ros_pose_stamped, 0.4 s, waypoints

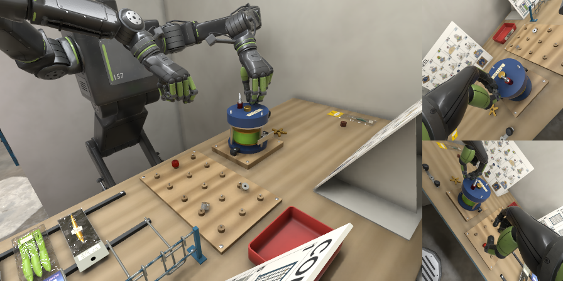R 384 -6 174, -1 0 -100, 91 42 0, 13, tips 18 27 106, 18 67 108, 6 43 74, -10 40 66, -22 39 60. L 466 204 147, 0 1 -100, -95 31 0, 7, tips 20 -35 124, 23 -58 125, 6 -57 124, -9 -40 58, -21 -40 53. Base. Camera 919 -343 408, -67 55 -49, 66 75 -7
right_pose: {position: {x: 0.3839, y: -0.0062, z: 0.1736}, orientation: {x: -0.538, y: -0.843, z: 0.000, w: 0.004}}
right_gripper: {position: 0.0134}
right_thumb: {thumb_x: 0.0177, thumb_y: 0.0268, thumb_z: 0.1064}
right_index: {index_x: 0.0175, index_y: 0.0672, index_z: 0.1081}
right_middle: {middle_x: 0.0064, middle_y: 0.0434, middle_z: 0.0740}
right_ring: {ring_x: -0.0100, ring_y: 0.0403, ring_z: 0.0661}
right_little: {little_x: -0.0216, little_y: 0.0387, little_z: 0.0597}
left_pose: {position: {x: 0.4656, y: 0.2039, z: 0.1469}, orientation: {x: -0.589, y: 0.808, z: 0.005, w: 0.003}}
left_gripper: {position: 0.0073}
left_thumb: {thumb_x: 0.0202, thumb_y: -0.0354, thumb_z: 0.1235}
left_index: {index_x: 0.0231, index_y: -0.0585, index_z: 0.1249}
left_middle: {middle_x: 0.0058, middle_y: -0.0569, middle_z: 0.1240}
left_ring: {ring_x: -0.0095, ring_y: -0.0402, ring_z: 0.0580}
left_little: {little_x: -0.0212, little_y: -0.0399, little_z: 0.0527}
base: {forward: 0.0000, left: 0.0000, turn_left: 0.000}

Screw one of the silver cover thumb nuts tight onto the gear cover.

right_pose: {position: {x: 0.3841, y: -0.0063, z: 0.1734}, orientation: {x: -0.538, y: -0.843, z: 0.000, w: 0.004}}
right_gripper: {position: 0.0136}
right_thumb: {thumb_x: 0.0176, thumb_y: 0.0261, thumb_z: 0.1065}
right_index: {index_x: 0.0172, index_y: 0.0677, index_z: 0.1080}
right_middle: {middle_x: 0.0064, middle_y: 0.0437, middle_z: 0.0736}
right_ring: {ring_x: -0.0100, ring_y: 0.0402, ring_z: 0.0658}
right_little: {little_x: -0.0212, little_y: 0.0388, little_z: 0.0590}
left_pose: {position: {x: 0.4635, y: 0.2017, z: 0.1465}, orientation: {x: -0.407, y: 0.913, z: 0.006, w: 0.000}}
left_gripper: {position: 0.0000}
left_thumb: {thumb_x: 0.0129, thumb_y: -0.0545, thumb_z: 0.1160}
left_index: {index_x: 0.0211, index_y: -0.0468, index_z: 0.1203}
left_middle: {middle_x: 0.0059, middle_y: -0.0502, middle_z: 0.1207}
left_ring: {ring_x: -0.0100, ring_y: -0.0411, ring_z: 0.0569}
left_little: {little_x: -0.0212, little_y: -0.0408, little_z: 0.0518}
